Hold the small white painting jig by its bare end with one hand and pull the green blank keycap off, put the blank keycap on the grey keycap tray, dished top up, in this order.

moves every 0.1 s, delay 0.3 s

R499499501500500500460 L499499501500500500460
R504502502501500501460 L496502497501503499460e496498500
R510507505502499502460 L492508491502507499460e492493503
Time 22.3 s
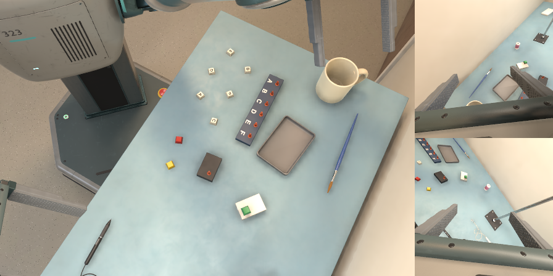C570 R452658264574566488520461410128e332660263 L570658351518561423403496475128e517581338

R520514508504498503460 L487515482503513498500e487488507
R528519511505497505460 L482521475504517497500e486489506
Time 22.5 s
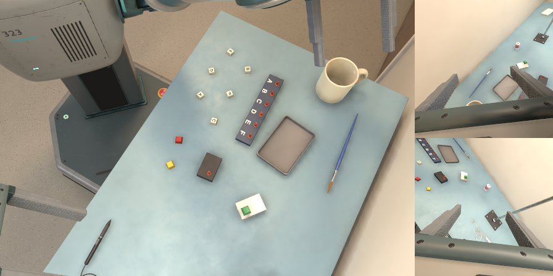C570 R452659264574566488520461410088e332660263 L570658350517561423403496475128e517581338

R533522513507497505500 L479524470505520497460e488498495
R535522514507497506500 L477526468506522497468e491508483
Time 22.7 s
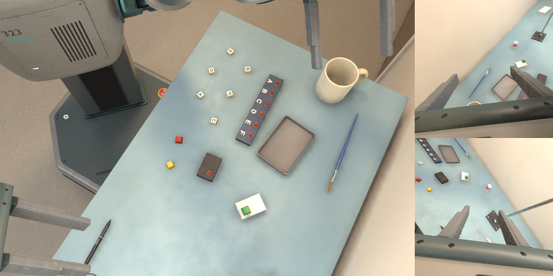C570 R455661266573568490522463410048e335661262 L568660348513562423402497482101e515579339

R535522514507498506500 L477526468506522496500
R535522514507498506500 L476526468506522496500
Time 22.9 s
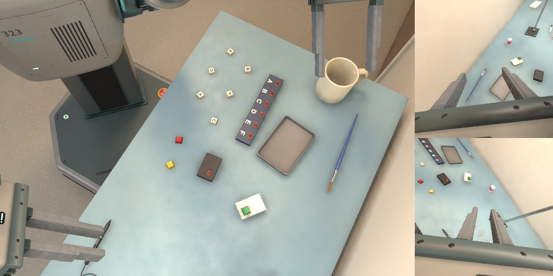C570 R461664268571571494525468409030e342661261 L565664342505564423400500493062e513578340

R535522514507497505500 L476526469505522496500
R534522514507497505500 L476526469505522497500
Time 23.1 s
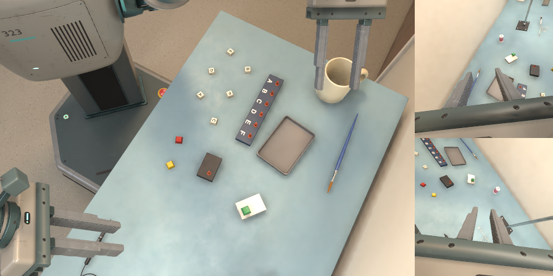C570 R467669270568573499528473408030e349662260 L561669336496567426400502507056e512580336

R534522514506497505500 L477526469505522497500
R535522514506497506500 L477526469506522497500
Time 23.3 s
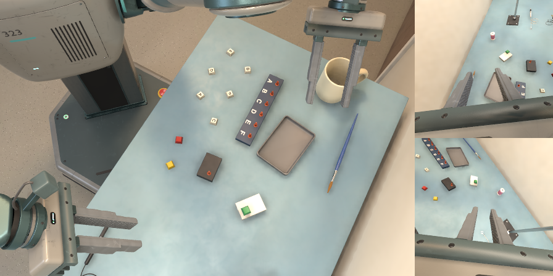C570 R473673272565576503530478407030e356662260 L557674331488570429402504520056e510583331

R535522514507497506500 L478526469506522496500
R534522514507498506500 L478526470505522496500
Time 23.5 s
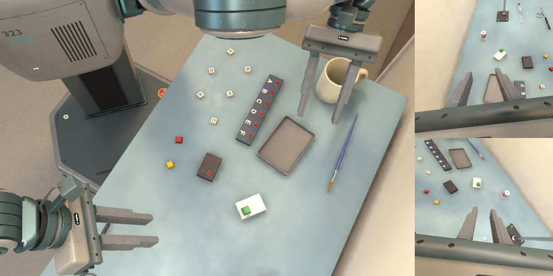C570 R479677274563578507532483407030e363664260 L553679325480572433406505533056e508586327

R534522514507498505500 L478526471505522496500
R534522514507498505500 L478526472505522497500
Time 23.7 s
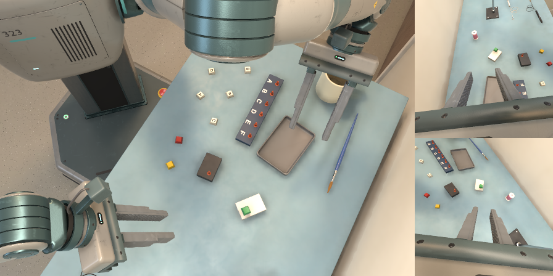C570 R486681277559580512535488407030e370664260 L549683319473575439411505545056e505590322

R534523514506498504500 L479526473505522497500
R533523513 L480526474505522497500
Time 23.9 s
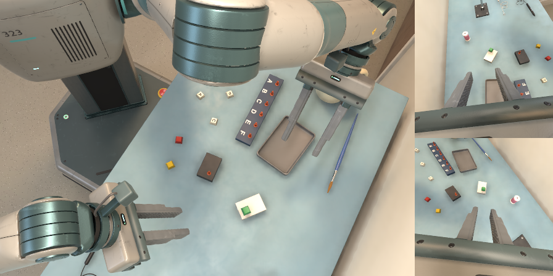C570 R492685279556581516536494407030e377665261 L546688314467577446418505557056e502594317

R533524512501499501500 L481526474505522496500
R533524511 L482526476505522496500
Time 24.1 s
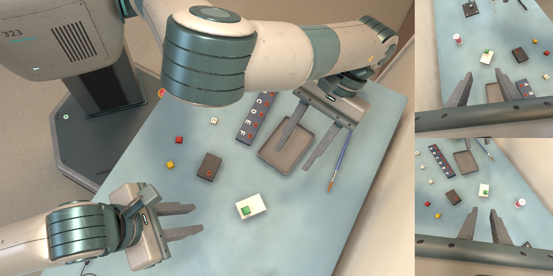C570 R498689281553582521538499407030e384667263 L542693309462580453427505568056e499599313

R531523510 L483525478505521496500
R527521509 L486523482504518497500
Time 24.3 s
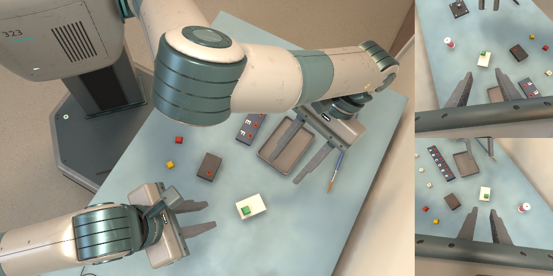C570 R504693283552582522538500408030e390668265 L539698304458582461436504577056e496603309

R522517507 L489518486503515497500
R516514505 L491513490502511498500
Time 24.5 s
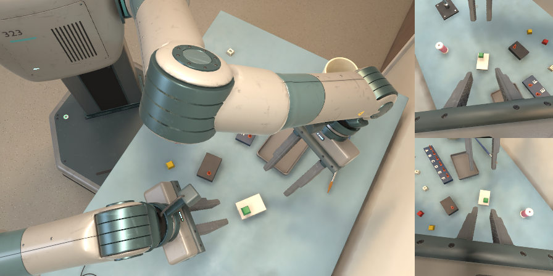C570 R510698285552583522539500408030e395670267 L536703300455584470447502585056e492608306

R510509504 L494508493501507498500
hold
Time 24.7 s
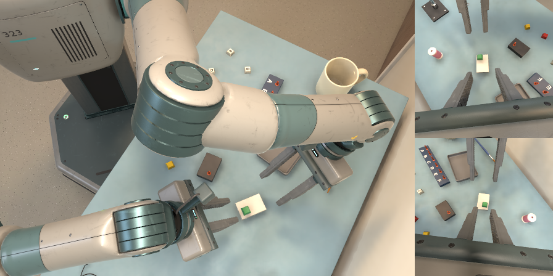C570 R514701286552583522539500408030e398672268 L535706297453585476456501590056e490611304

hold
L499499501500500500500
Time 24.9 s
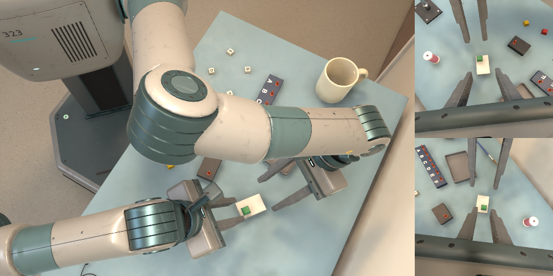C570 R516703287552582522539500408030e400673269 L533708296453586480461500592056e489613303

hold
hold
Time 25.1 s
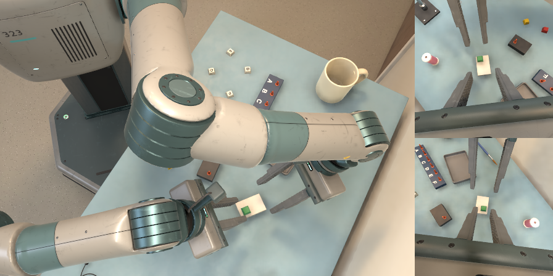C570 R517704287552582522539500408030e400673269 L533709295453586480462501592056e488613302

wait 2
R498497501 L498497501
hold
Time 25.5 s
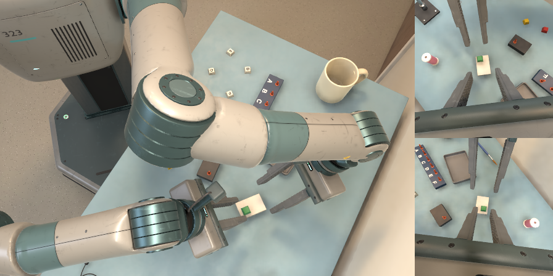C570 R517704287552582522539500408030e400673269 L533709295453586480462500592056e488613302

hold
R498499501
L499499501
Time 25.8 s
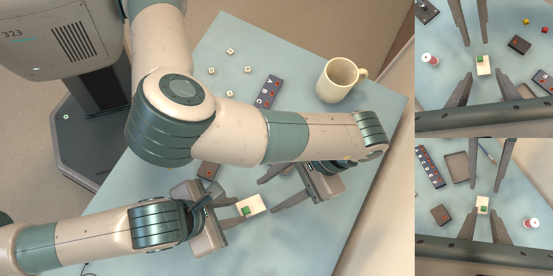C570 R517703287552582522539500408030e400673269 L533708296453586480462500592056e488613302

hold
L498501500
L493511498
L488521495
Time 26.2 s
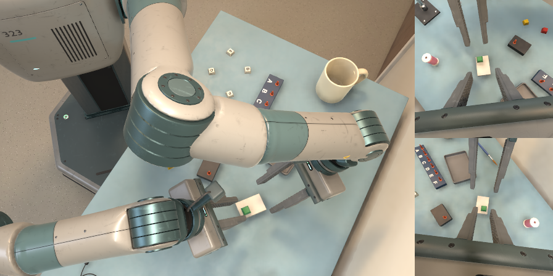C570 R516703287552582522539500408030e400673269 L533708296453586480462500592056e488613302

L484527494
L485525494500500500500
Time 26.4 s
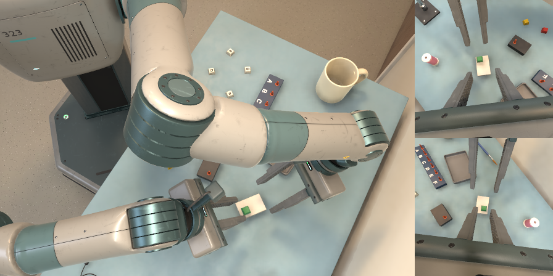C570 R516703287552582522539500408030e400673269 L533709295453586480462500592056e488614302

L487521496
L491514497
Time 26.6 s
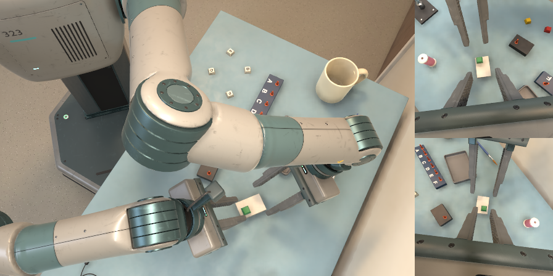C570 R516703287552582522539500408030e400673269 L530714294453586480462500592056e486617301

L494508499
hold
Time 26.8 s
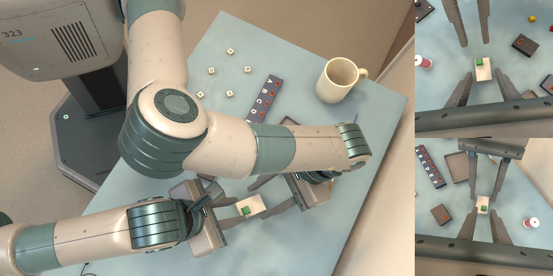C570 R516703287552582522539500408030e400673269 L528718293453586481462500592056e485619299

hold
hold
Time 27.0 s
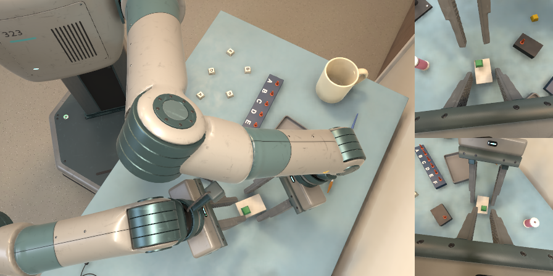C570 R516703287552582522539500408030e400673269 L527720293453586480462500592056e485620299

R502504502 L499499500500500500460
R506510503 L499499500500500500460
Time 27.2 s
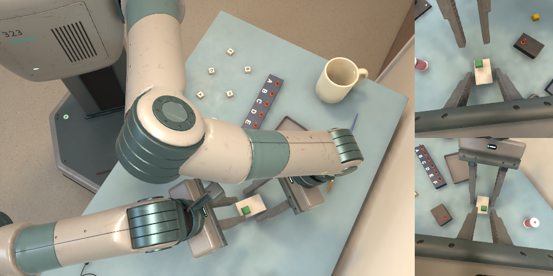C570 R516703287552582522539500408030e400673269 L527721293453586480462500592056e485621299

R511517505 L499499501500500500460
R514521506
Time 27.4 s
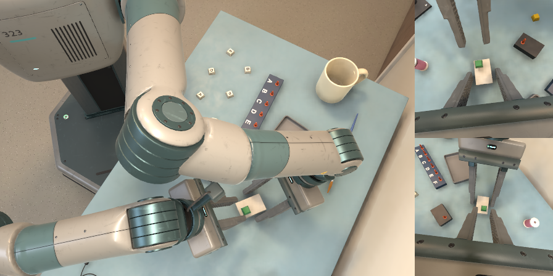C570 R517704287552582522539500408030e400673269 L527721293453586480462500592040e485621299

R514521506 L499502501
R512519505 L499506501
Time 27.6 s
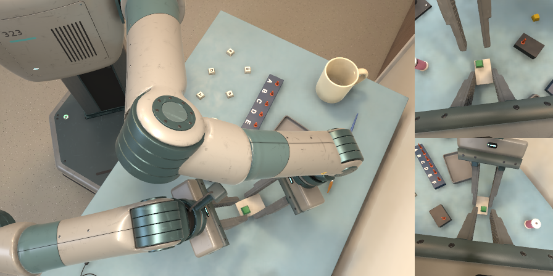C570 R518706288552582522539500408030e402674270 L527721293453586481462500592040e485621299

R509514505 L499509501
R506511503 L499511501
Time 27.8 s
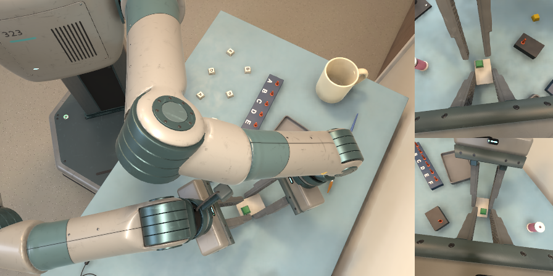C570 R521710289552582522539500408030e404676271 L527721293453586480462500592040e485621299

R504507502
L499509500
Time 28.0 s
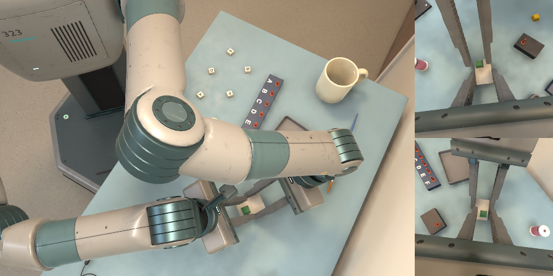C570 R523713290552582522539500408030e405678272 L527721293453586480462500592040e485621299

hold
hold
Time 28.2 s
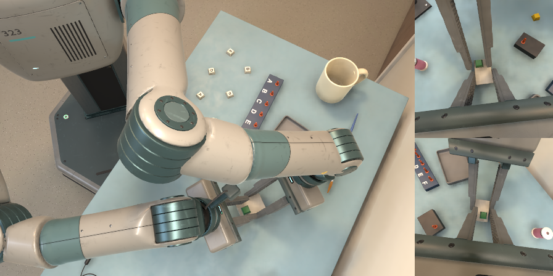C570 R524715290552582522539500408030e406679273 L527721293452586480462500592040e486621299

hold
hold
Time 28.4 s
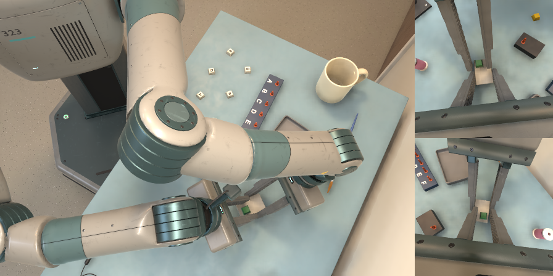C570 R524715290552582522539500408030e406679273 L527721293452586480462500592040e486621299

hold
R501499500
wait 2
R500500500
hold
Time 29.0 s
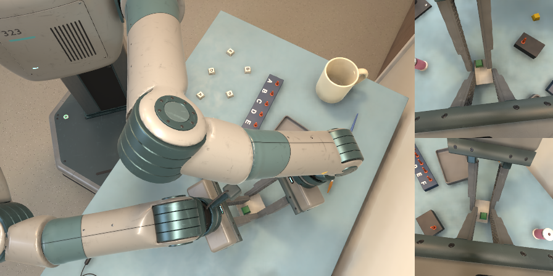C570 R524715290552582522539500408030e406679273 L527721293452586480462500592040e486621299

hold
R500500500500500500470
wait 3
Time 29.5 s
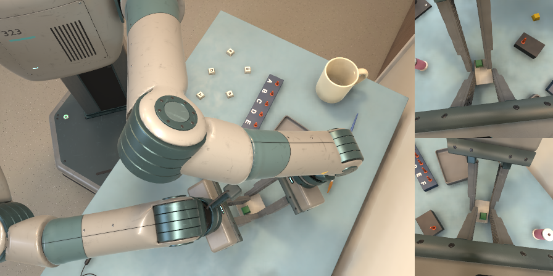C570 R524715290552582522539500408030e406679273 L527721293452586480462500592040e486621299

R500497499
R499494499
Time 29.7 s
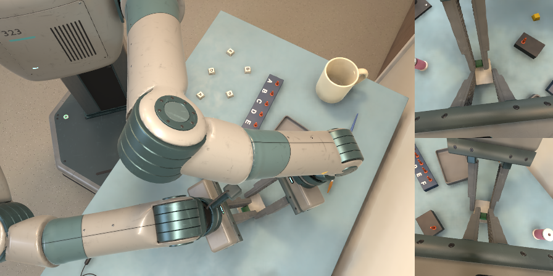C570 R524715290552582522539500408017e406679273 L527721293452586480462500592040e486621299

R499490499
R499486499
R499480499
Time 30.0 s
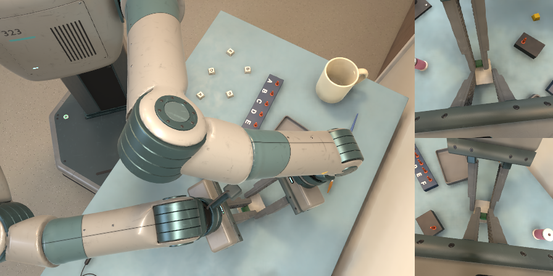C570 R524715290552582522539500408017e407679273 L527721293452586480462500592040e486621299

R499477499
R500479500 L499507501
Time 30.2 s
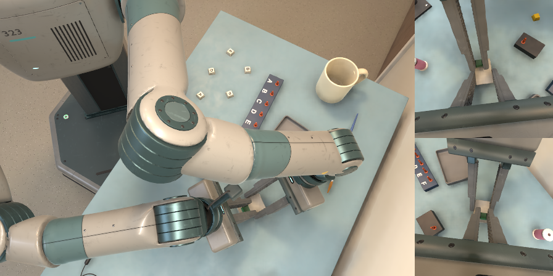C570 R524714290552582522539500408017e407678273 L527721293452585480462500592040e486621299

R500480501 L499502500
R500484501 L499500500
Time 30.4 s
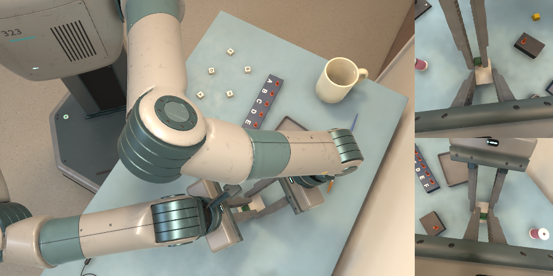C570 R524710290553582522539500408017e407676273 L527721293452586480462500592040e486621299

L499499500
R499495501
